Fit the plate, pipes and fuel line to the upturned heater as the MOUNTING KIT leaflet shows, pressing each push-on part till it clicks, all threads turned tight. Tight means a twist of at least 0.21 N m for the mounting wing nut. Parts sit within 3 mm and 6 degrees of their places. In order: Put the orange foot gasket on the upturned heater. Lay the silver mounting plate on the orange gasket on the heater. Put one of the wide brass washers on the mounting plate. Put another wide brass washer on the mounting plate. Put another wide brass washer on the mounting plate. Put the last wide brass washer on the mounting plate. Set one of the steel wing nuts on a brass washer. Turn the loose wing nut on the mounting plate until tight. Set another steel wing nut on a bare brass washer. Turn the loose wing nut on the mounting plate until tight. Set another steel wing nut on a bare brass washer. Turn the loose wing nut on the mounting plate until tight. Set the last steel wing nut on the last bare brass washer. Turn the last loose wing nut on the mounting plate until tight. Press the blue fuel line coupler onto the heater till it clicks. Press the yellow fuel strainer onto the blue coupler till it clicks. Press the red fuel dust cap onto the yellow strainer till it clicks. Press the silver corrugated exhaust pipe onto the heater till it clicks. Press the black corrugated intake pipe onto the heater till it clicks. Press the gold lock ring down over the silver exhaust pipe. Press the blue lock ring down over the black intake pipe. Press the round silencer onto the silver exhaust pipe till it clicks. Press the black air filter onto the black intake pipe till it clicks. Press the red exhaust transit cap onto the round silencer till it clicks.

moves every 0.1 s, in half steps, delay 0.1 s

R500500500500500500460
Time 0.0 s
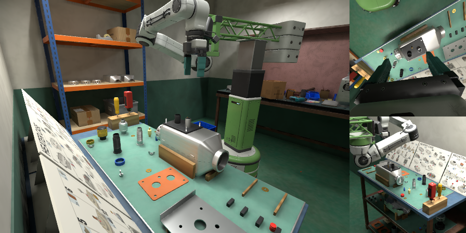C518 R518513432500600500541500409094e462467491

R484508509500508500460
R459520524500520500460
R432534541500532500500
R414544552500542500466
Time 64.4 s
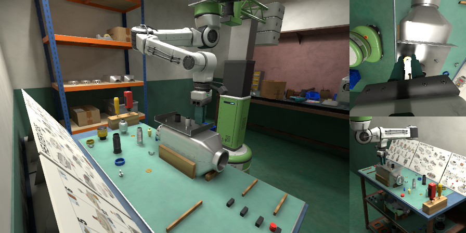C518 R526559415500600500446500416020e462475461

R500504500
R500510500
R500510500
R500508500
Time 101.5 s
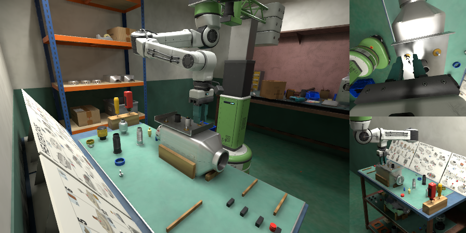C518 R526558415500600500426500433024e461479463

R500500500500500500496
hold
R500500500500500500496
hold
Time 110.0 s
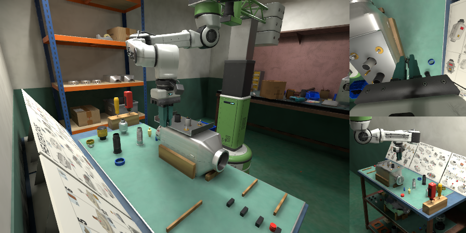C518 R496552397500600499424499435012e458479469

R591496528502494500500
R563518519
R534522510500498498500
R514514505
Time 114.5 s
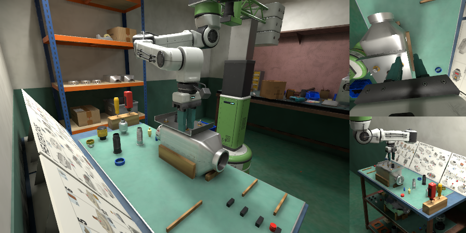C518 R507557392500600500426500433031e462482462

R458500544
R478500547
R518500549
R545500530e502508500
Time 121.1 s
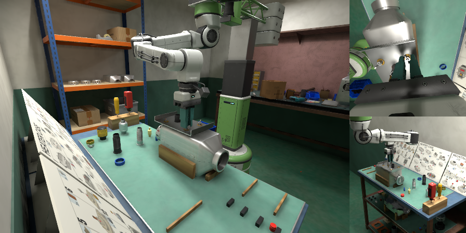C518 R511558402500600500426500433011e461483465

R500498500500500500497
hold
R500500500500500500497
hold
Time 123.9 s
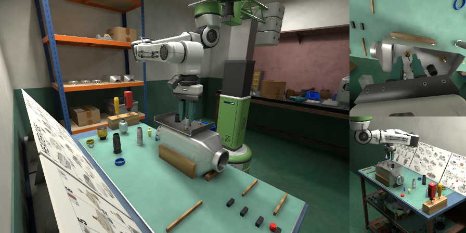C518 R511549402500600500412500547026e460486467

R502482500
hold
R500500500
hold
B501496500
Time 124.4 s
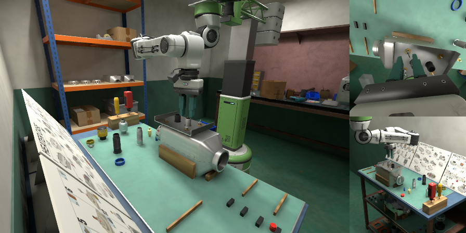C518 R511547402500600500412500547026e460485467

B501485500
B500471500
B499461500
B500457500
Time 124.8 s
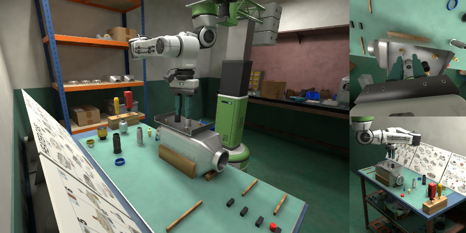C518 R504547408500600500412500547026e452485475

B500460500
B500469500
B500482500
hold
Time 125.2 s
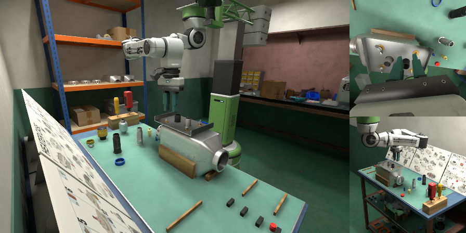C518 R494547420500600500412500547026e444485485

hold
hold
hold
hold
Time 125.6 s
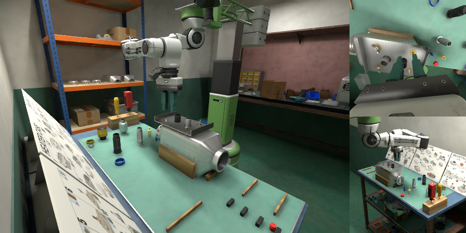C518 R494547420500600500412500547026e443485485

R496500504
R473500517500506500500
R444498534500512500500
R416498550500516500500
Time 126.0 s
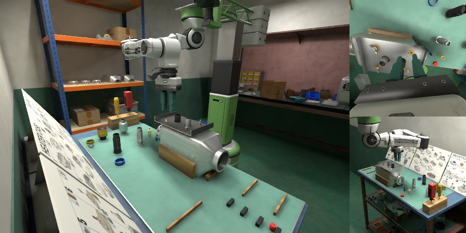C518 R490547423500600500413500549026e440484491

R401500562500520500500
R395500565500522500500
R393498565500522500500
R393498565500522500500
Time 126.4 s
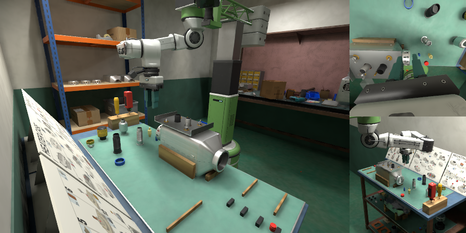C518 R469547435500600500421500561026e434483513

R393500567500524500500e494500596
R393500565502522500500
R393500565502520500500
R393502565500518500500
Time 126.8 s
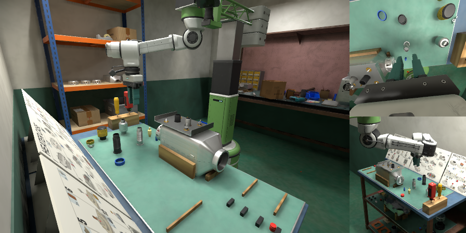C518 R446547449500600500432500573026e434482532

R393506565500520502500
R397522563500522502500
R403542560500522500500
R414568552500524500500
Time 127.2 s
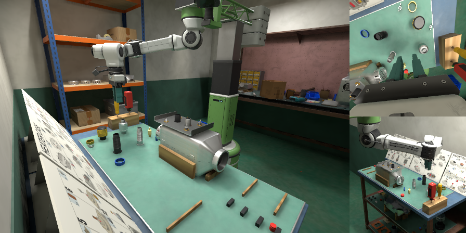C518 R424551463500600500444500583026e436483545

R426586545500524502500
R440600537500524502500
R449606532500522502500e516562495
R453610528500522500500
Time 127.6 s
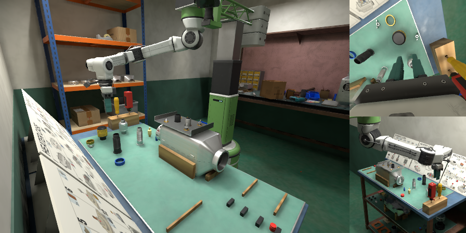C518 R409569472500600500460500591026e439494547

R457606524500520500500
R467590519500514502500
R481568511500510502500
R492536504
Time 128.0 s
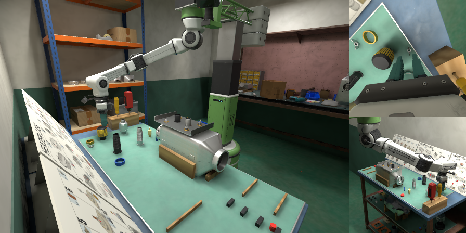C518 R400590477501600500471500596026e441504542

hold
R500500498
hold
hold
hold
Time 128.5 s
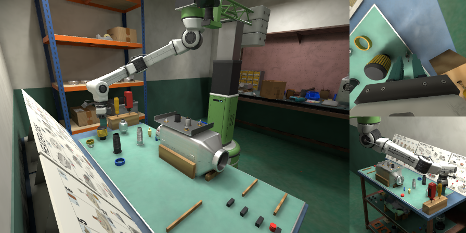C518 R400593477500600500473500596026e442504542

R502500500
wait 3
R500512500500496500500
R500528500500494500500
R500532500
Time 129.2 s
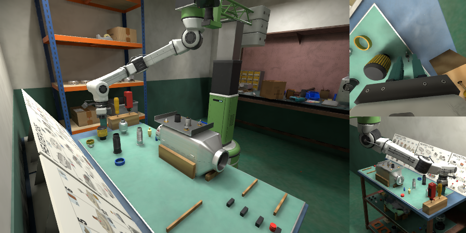C518 R400595477500600500471500596026e442506541

R500526502500498502500
R500514502
hold
hold
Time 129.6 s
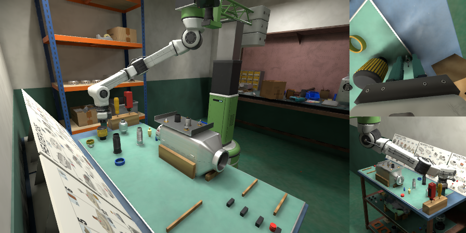C518 R400600478500600500470500595026e443508540

hold
R500500500500500500493
hold
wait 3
R500498500500500500493
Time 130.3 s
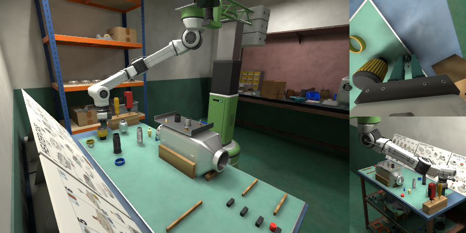C518 R400600478500600500470500595019e443508540

hold
R500500500500500500495
hold
R502500500500500500495
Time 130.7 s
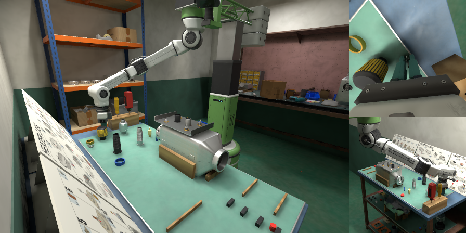C518 R400600478500600500470500595013e443507540

R504484498500498500500
R506456498500496500500
R514424495500484500500
R527402489500466498500
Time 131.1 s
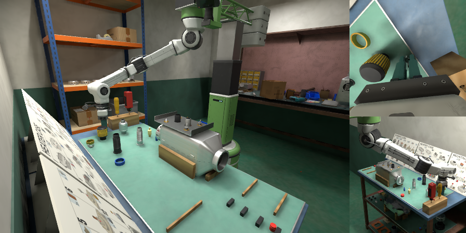C518 R401591477499600500465500594012e441503543

R539390486500454498500
R541384486500450498500
R549386482500452498500e487442521
R559392479500454498500e489446514
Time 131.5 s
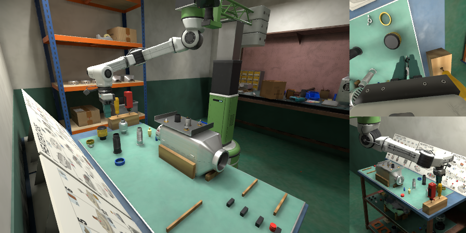C518 R410567474500600500435500576012e438490549

R575408471500452500500e490452504
R592426464500446500500e488458489
R606452459500438498500e489474477
R612474457500434498500e490488465
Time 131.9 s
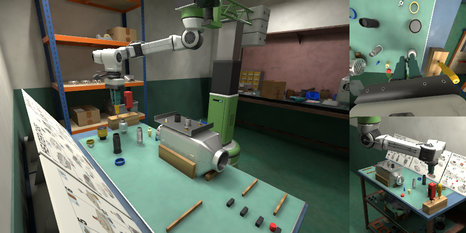C518 R429552467499600500411500545012e436481548

R616492457500438498500
R618498455500444500500
R618500455500448500500
R618500455500450498500
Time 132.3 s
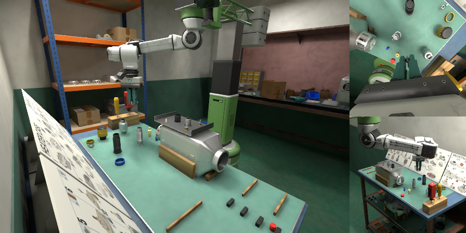C518 R453551457499600500400499504012e434481537

R618498455500450498500
R618498455500450500500
R616500455500450500500e509512394
R616500457500450500500e515514393
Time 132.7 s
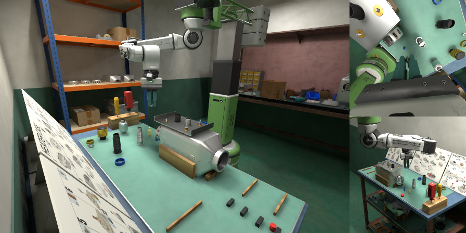C518 R478551448500600500406500467012e434482516

R616500457500450498500
R616500457500452498500
R596506464500460500500
R561520477500474500500
